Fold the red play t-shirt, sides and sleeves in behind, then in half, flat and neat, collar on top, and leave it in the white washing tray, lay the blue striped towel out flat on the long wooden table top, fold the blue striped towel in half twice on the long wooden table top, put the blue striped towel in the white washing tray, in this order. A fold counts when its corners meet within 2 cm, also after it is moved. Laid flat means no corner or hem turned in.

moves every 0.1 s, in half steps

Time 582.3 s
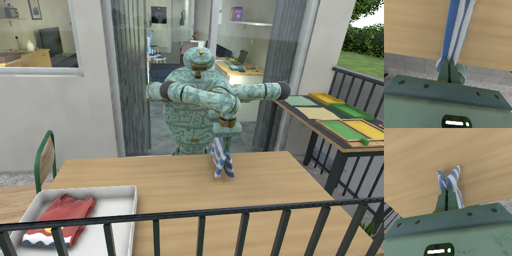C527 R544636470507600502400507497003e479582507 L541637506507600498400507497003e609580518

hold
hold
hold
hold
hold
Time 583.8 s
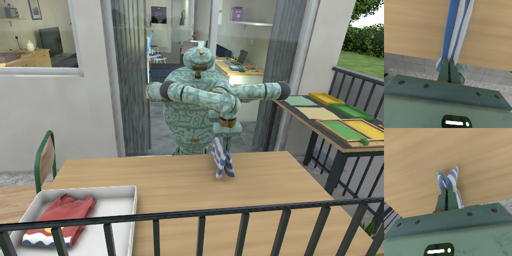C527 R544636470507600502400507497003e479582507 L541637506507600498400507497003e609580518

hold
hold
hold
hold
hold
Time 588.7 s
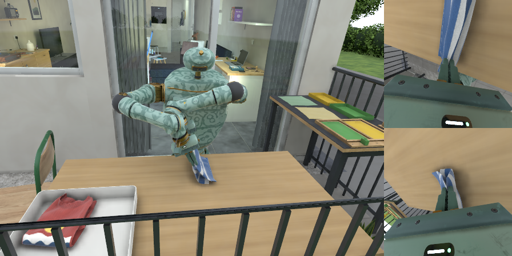C527 R511652467544589503411545497003e425597504 L508653503545589500411545497003e552582511

R480520500501500502500 L480520500500500503500e489526495
R480520500 L480520500
R480520500500500503500 L480520500
R478522501 L480522500
R480524500 L480524500500500503500
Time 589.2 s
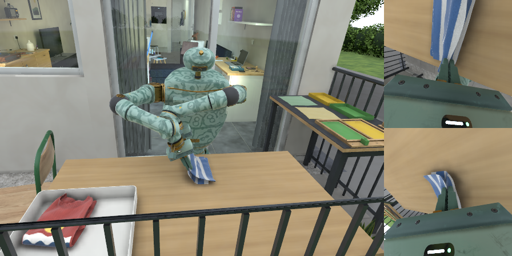C527 R505658467543590504410543498003e422600505 L503659503544590500410544497003e547588511

R482526499 L482526499
R483524500500500503500 L483526500
R486524501 L486524501
R488522501 L488522501
R490520500 L490522500
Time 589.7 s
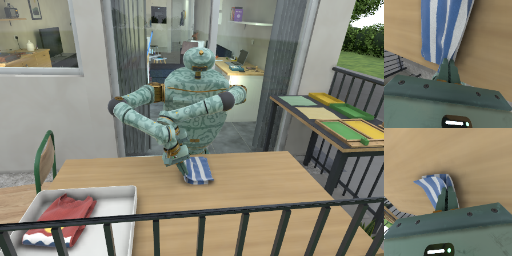C527 R501665466542591504409542497003e420603506 L498666503543590500410543497003e543593511

R490520500 L491520502e499526498
R491518502 L493518500e500530497
R494516502 L496516501e499524498
R496510501 L497512502e502518499
R497506500
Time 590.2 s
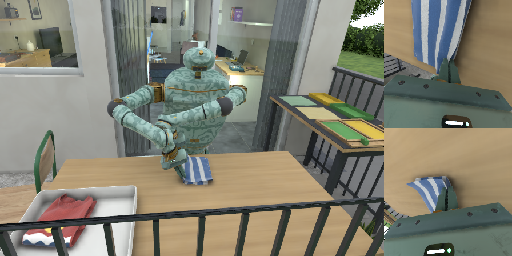C527 R499669466542591503409542497003e418605506 L497670503543590500410543497003e542600511

hold
L499500498
hold
hold
L501500502
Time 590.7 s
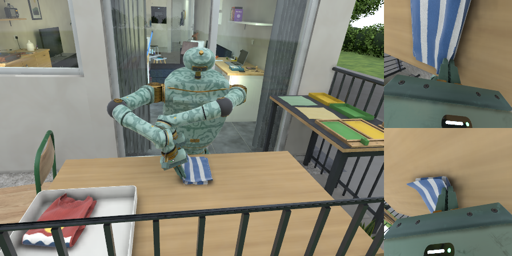C527 R499669466542590503410543497003e418606506 L496670503543590500410543497003e542600511

R501504502
R504504502 L503500500 B500498500
R507504502 L507500500 B500497500
R508504501 L508500501 B500496500
R510504500 L511500502 B500495500
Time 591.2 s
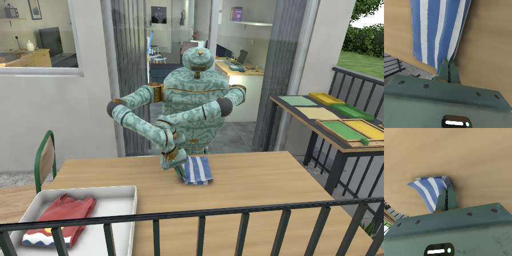C527 R499669466542591503410542497003e418606506 L497671503543590500410543497003e542600510

R513504501 L513500501 B500494500
R514504502 L514500499 B500493500
R517504503 L517500503 B500492500
R518504501 L518500501 B500490500
R521504502 L521500502 B500489500
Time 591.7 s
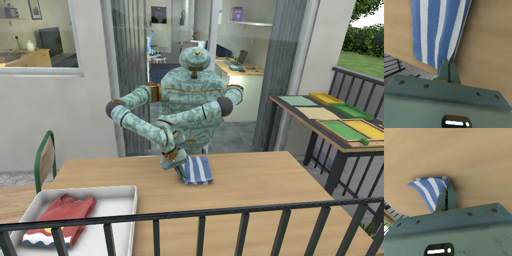C527 R499669466542591503409542497003e417606504 L497671503543590500410543497003e542599509

R521504502 L523500501500500500500 B500489500
R526504501 L526500501 B500488500
R528504501 L526498501 B500487500
R527504503 L526498501 B499486500
R527504503 L528500501 B499486500
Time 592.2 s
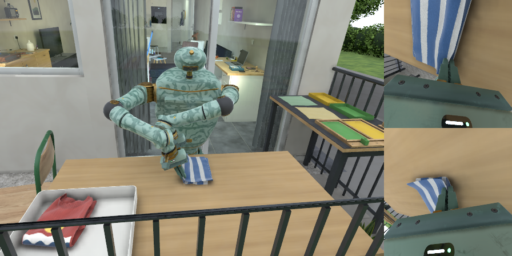C527 R499669466542591503409542497003e416606502 L497670503543591500410543497003e542597507

R530504503 L530500503 B500485500
R533504501 L531500502e532500494 B500484500
R534504502 L533500501e537506493 B500484501
R534504502 L532500504e534498495 B500484501
R536504501 L534500502e532494496 B500483500
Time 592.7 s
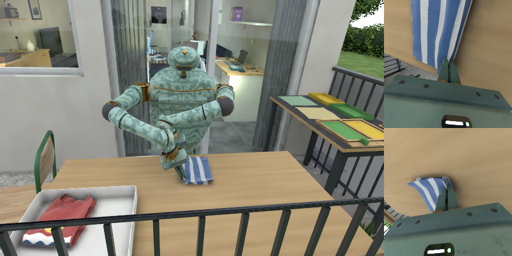C527 R499669466542591504409542497003e414606499 L497671503542591500409542496003e542597505

R536504501 L534500502 B500483500
R534502502 L534500502 B500483500
R537502503 L536498501 B500482500
R536500501 L536498501 B499482500
R534500502 L534500502 B499483500
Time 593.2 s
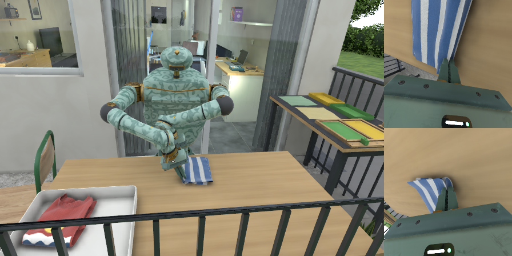C527 R499669466542591504409542497003e413607498 L497670503543591500410543497003e542596504

R537500503 L535500504 B500483500
R536500501 L534500502 B500483500
R533500501 L533500501e536504501 B500483500
R532500504 L532498504 B500484500
R532502504 L531500505 B500484500
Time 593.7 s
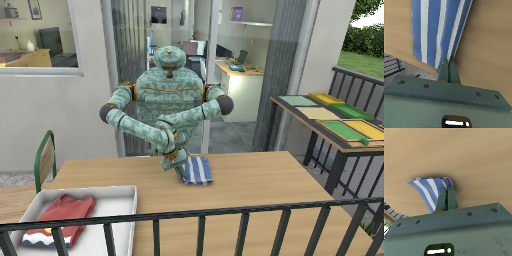C527 R499670466542591504409542497003e413608497 L497670503542591500410542496003e542596504

R531500502 L531500502 B500485500
R528500501 L528500501 B500485501
R528500501 L527500503 B500486500
R527500503 L527500503 B500487500
R526500501 L524498502 B499487500
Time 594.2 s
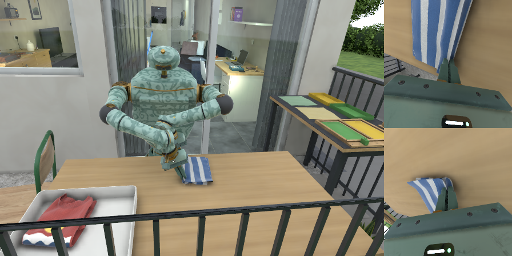C527 R499670466542591504409542497003e413608496 L497671503543590500410543496003e541595505

R523500501 L524500502 B499488500
R521500502 L521500502 B500489500
R521500502 L520500503 B500490500
R518500501 L518500501 B500491500
R514498502 L514498502e520510503 B500493500
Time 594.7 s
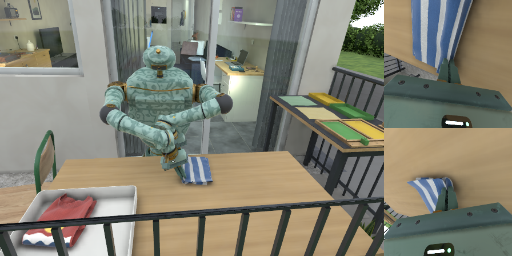C527 R499670466542591504409542497003e413609497 L497670503543590500410543496003e541594506

R513500501 L511500502e517508503 B500494500
R512500499 L511500502 B500494500
R508498501 L508498501500500500500 B500495500
R507500502 L506500501 B500496500
R506500501 L506500501
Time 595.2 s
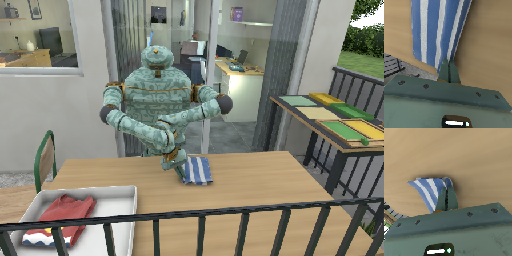C527 R499670466542591504409542497003e413609497 L496670503543591500410542497003e541595506

hold
hold
R498492501500500497500 L498492501500500497500
R496484501500500493500 L494484502500500493500
R490476500500500490500 L491476502500500490500
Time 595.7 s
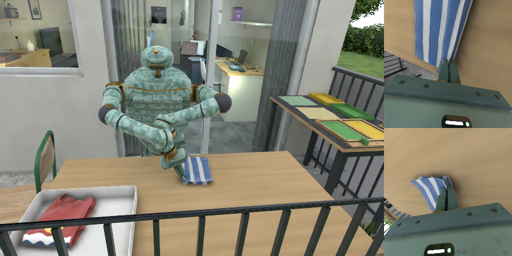C527 R498668466545589504411545497003e411609497 L496668503545589500411545497003e539593506

R488474501501500487500 L488472501501500487500
R490476500501500487500 L488474501501500487500
R488478501501500487500 L487478502501500487500
R486482501501500487500 L486482501501500487500
R481486501499500486500 L481484501501500487500
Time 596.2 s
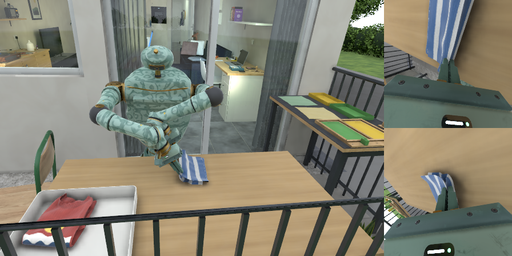C527 R496662466554584504416554498003e401609496 L493663503554584500416554497003e529586506

R477488499499500486500 L477486499501500487500
R476488501502500486500 L476488501501500487500
R476488501502500486500 L474490502501500487500
R476490501501500487500 L476490501501500487500
R478492501500502490500 L480492500502500489500e460498502
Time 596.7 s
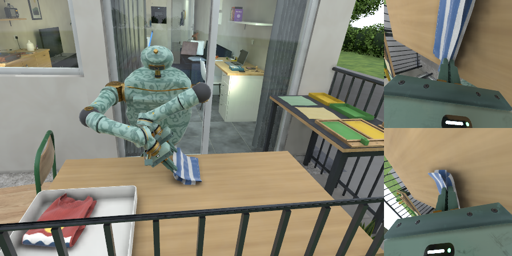C527 R488659466565576504424565498003e390613497 L486660502565576501424565497003e515582506

R486494501500502493500 L484494502500500493500e471502501
R493498500499500496500 L492496503499500496500
hold
hold
R501498502
hold
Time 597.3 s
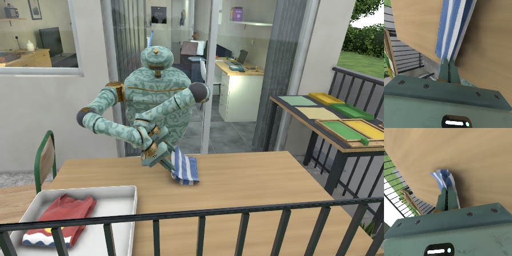C527 R487659466567574504426567498003e386614497 L484659503567574501426567497003e511582506

R498492501 L498492501
R498484501 L497484500
R496476501 L496478501
R496474501 L496476501
R494474499 L494474502
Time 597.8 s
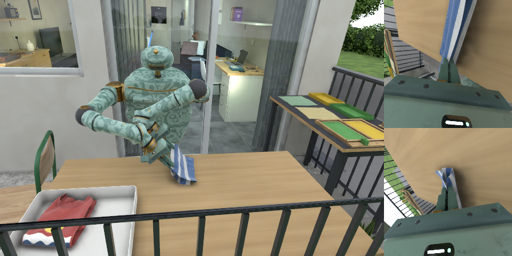C527 R486654466567574504426567498003e385612497 L484655502567574501426567497003e510579508

R493474500 L494474502
R491476502 L493476500
R491478502 L491478502
R490480500 L488480501
R487480499 L487480502
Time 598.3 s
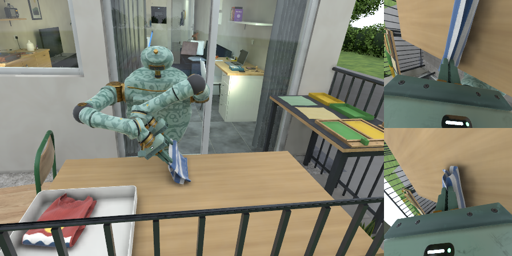C527 R484648466567575504425567498003e383609497 L481649502567574501426567497003e508574510

R488482501 L488484501
R491486502 L491488502
L496492501
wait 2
R500498500
hold
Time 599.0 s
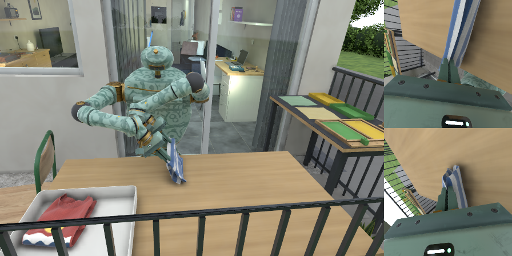C527 R482646466567575504425567498003e382607497 L479647502567574501426567497003e506572511

R498496501501500502500 L501496502501500502500
R498486501500502507500 L501486502500502507500e523498498
R497474502499504513500 L502476503499502513500
R496464505500504520500 L504466505500504520500
R495460506499506523500 L501462504499506523500
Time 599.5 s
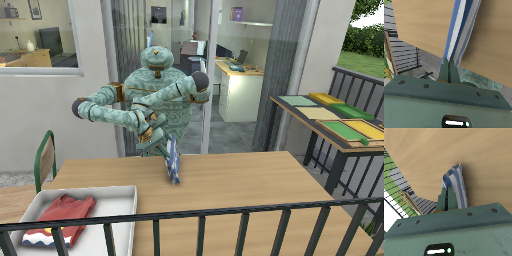C527 R481643466561579503421561500003e384601497 L480643502561579500421561498003e514570511

R495466506499508523500 L502468503499506523500
R492472506499508523500 L504476505501508522500
R489480508501510522500 L505482506503512520500
R487486512503514520500 L504488512501516519500
R481490519503520520500 L505490514501520519500e549522496
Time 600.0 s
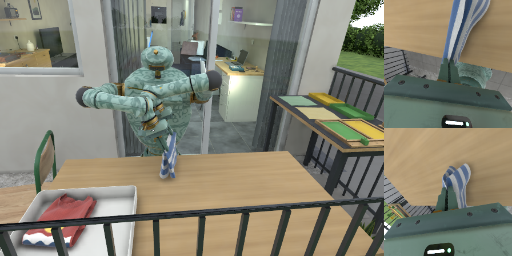C527 R479635468542591499410542508003e390588498 L481636504542591495410542508003e528570512

R477492522501524519500 L506492515504522519500
R473492527503526518500 L507494520506526518500
R470494530506528518500 L505496521505530516500
R466494532506530518500 L505496521505532516500
R466494535507532517500 L505496524506532515500
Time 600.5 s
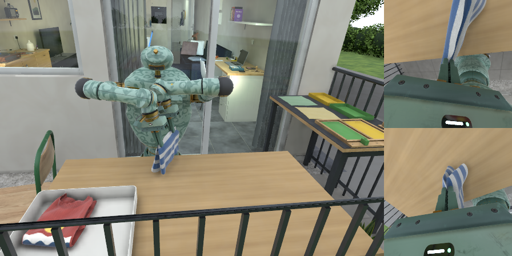C527 R471634475525597493409526533003e389580501 L482635509524597490409526533003e541577512

R467494536506532515500 L502496523506532515500
R468496538506532515500 L500498520508532514500
R470498537508530514500 L499500518507530512500e528540497
R471498539509530513500 L497500520508530511500e522540496
R471500541508532511500 L496500518508530511500e519534499
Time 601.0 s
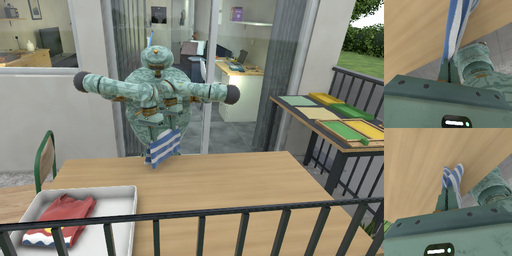C527 R463633485511599495420512559003e387574504 L482634514508599492420512559003e550586512

R472500546510532510500 L496500518510532510500e516534498
R473500547510532510500 L495500516509534508500e512536496
R473500547512534509500 L496500515509534508500
R471500549512534509500 L497502517510534507500
R472500550512532509500 L496502518512534506500
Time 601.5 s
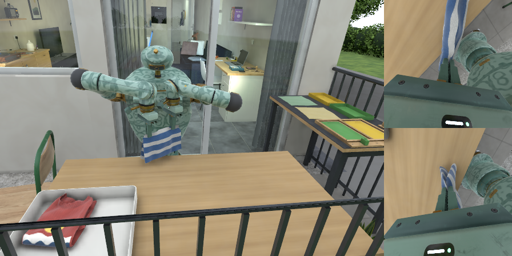C527 R455634497501600502442499581003e383572505 L481635518498600499442499581003e553595511

R474500549512532506500 L495502516512532506500
R476500548512530506500 L497500517513530508500
R480502547515526507500 L497502517512526506500
R482502543515524507500 L497502517512524506500e498530497
R482504540514520505500 L497504517514522505500
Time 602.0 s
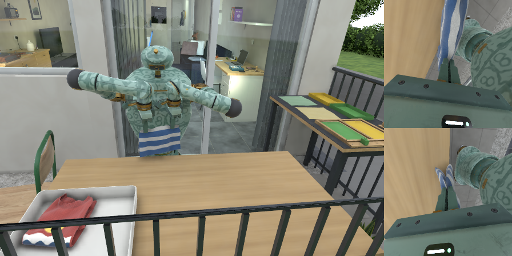C527 R449634509497599513466486593003e379573506 L480635522493599512466487593003e553602511

R484506539514518505500e486506501 L497506517515518504500
R487510539515516504500e492510499 L495512516514516502500
R488516538515514504500 L493516518512514503500
R489524535514514502500 L493522518512514503500
R489528533514514502500 L493528518515514504500
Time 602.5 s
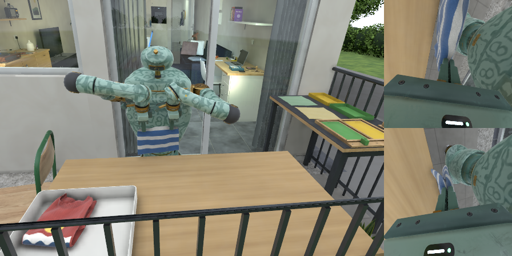C527 R445638519496596526480473594003e375576505 L479639527493596525481474595003e551610510

R491530529514512502500 L493532518514512502500
R493534525514510502500 L493534515512510503500
R494534519511506502500 L495534511511506502500
R497536512510504503500 L498536507511504502500
R498538507510504503500 L498538504508504501500e497546510
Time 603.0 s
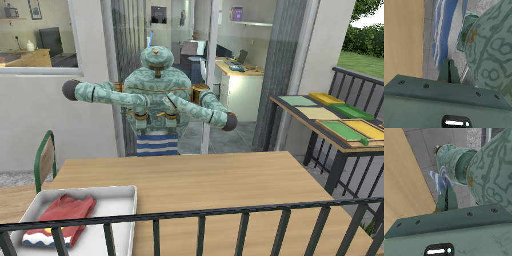C527 R443648525497593537488463592003e374584503 L478648530493593537489462592003e550620510

R498542501508502501500 L498540501508502501500
R499544498508500501500 L499544498508500501500
R499544498507500500500 L500544497507500502500
R500544497506500501500 L500544497506500501500
R499540496506500501500 L500540497506500501500
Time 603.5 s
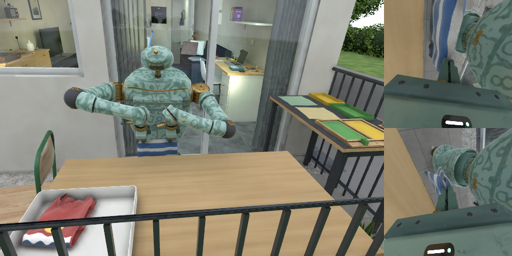C527 R443659524496589545490455589003e375593500 L477660529493589544491455589003e550632514

R499532498 L500532497504500499500
R499524498503500500500 L500522500503500500500
L498510501e498516507
hold
hold
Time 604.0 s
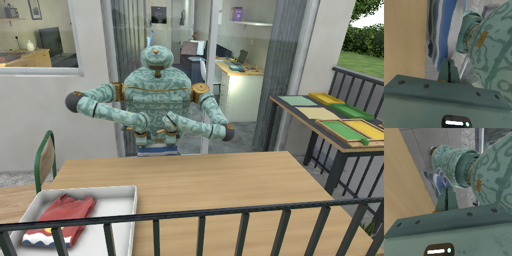C527 R443665524496588547490453588003e376596500 L477665529492588546491453588003e550637516

L500500500
hold
hold
hold
hold
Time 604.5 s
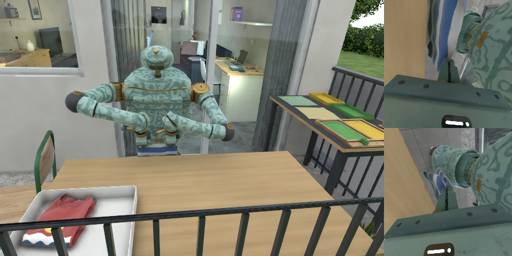C527 R443665524496588547490453588003e376596500 L477666528492588546491453588003e550637516

hold
hold
hold
R500502497503500500500 L500500497502500499500
R501506492 L501504492503500500500
R501508487503500500500 L502508489503500500500
